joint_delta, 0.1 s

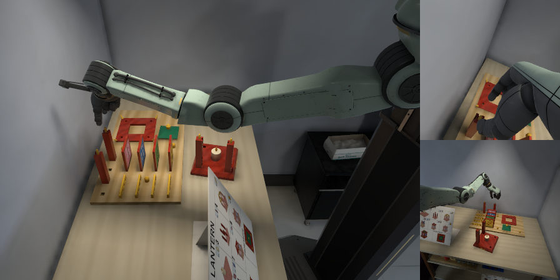R joints 28 62 41 -34 -84 82, 747 -480 233, 24 -8 -97, -31 -95 0, 26, tips 20 25 149, 19 88 150, 8 52 89, -14 49 80. Torso joints 626. Base. Camera 648 402 846, -24 -71 -66, -96 29 3

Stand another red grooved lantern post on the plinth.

R500502505500494496501t500499500i501499500m500500500r500500500 T477 B500500500
